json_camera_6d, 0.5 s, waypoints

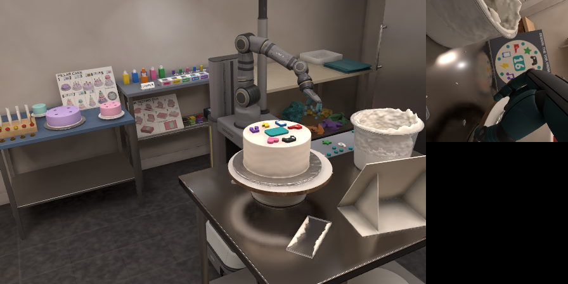R 435 -118 1805, -22 96 19, 66 29 -69, 29, tips 13 11 105, 13 68 106, 6 37 62. Base. Camera 895, -4 -91 -42
{"arm": {"position": [0.435, -0.118, 1.805], "rotation": [0.715, 0.024, 0.698, 0.664, 0.289, -0.690], "gripper": 0.029, "thumb": [0.013, 0.011, 0.105], "index": [0.013, 0.068, 0.106], "middle": [0.006, 0.037, 0.062]}, "base": [0.000, 0.000, 0.000]}

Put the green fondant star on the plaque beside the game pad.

{"arm": {"position": [0.540, -0.063, 1.978], "rotation": [0.873, -0.017, 0.488, 0.461, 0.358, -0.812], "gripper": 0.029, "thumb": [0.013, 0.011, 0.105], "index": [0.013, 0.069, 0.106], "middle": [0.006, 0.037, 0.061]}, "base": [0.000, 0.000, 0.000]}
